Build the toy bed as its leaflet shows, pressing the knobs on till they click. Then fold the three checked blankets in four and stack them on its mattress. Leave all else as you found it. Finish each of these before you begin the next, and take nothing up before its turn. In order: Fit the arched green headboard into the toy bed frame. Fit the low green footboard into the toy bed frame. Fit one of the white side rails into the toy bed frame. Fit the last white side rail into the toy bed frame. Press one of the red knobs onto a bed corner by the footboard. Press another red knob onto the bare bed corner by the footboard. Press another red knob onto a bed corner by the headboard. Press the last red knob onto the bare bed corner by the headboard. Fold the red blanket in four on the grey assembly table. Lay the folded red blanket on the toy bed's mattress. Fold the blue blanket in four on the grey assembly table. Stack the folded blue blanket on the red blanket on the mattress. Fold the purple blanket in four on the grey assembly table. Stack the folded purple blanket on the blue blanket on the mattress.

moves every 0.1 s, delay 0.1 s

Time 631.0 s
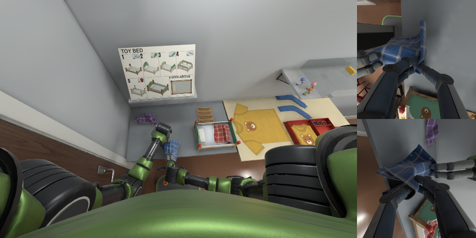C563 R481733297485556581501418557000t500493646i512504648m488505648e566656241 L478733324507596474494526596000t500506645i512495648m488494648e444657243

R497462500 L498461501501500498500
R497462500501498502500 L498461500501500498500
R497462500501498502500 L497461500501500498500
R497462500 L497461501500500498500
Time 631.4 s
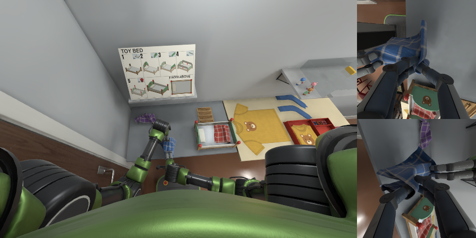C563 R480722297482556581500418557000t500493646i512504648m488505648e570655240 L477721324509596475495526596000t500506645i512495648m488494648e443657241

R497462500501498501500 L497461501500500497500
R497462500500498501500 L497461501
R497462500500498501500 L497460501500500498500
R497462500500498501500 L497460501500500498500
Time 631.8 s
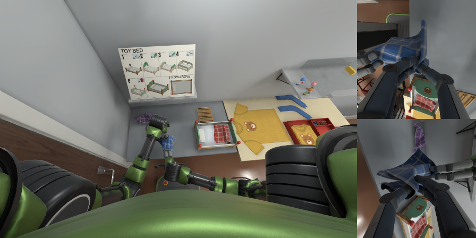C563 R479710298480555581500417556000t500493646i512504648m488505648e572655239 L476710325511596475496526597000t500506645i512495648m488494648e442657240

R497462500501498501500 L496460501500500498500
R497462500501498501500 L496461501500500498500
R497465500501498501500 L497465501500500498500
R498470499 L498469500500500498500
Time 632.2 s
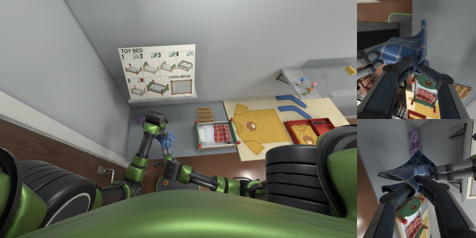C563 R478699298477555581500417556000t500493646i512504648m488505648e573654239 L475698325513596475496526596000t500506645i512495648m488494648e443657241

R498476499501499501500 L498475500
R499482499500499501500 L498481499500500499500
R499488499 L499487500
hold
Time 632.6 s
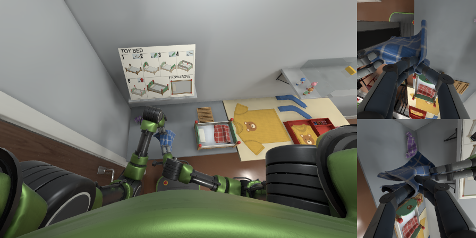C563 R477692299476554580500417556000t500493646i512504648m488505648e573654239 L474691325515596475497526596000t500506645i512495648m488494648e443657243

hold
L500498499
hold
hold
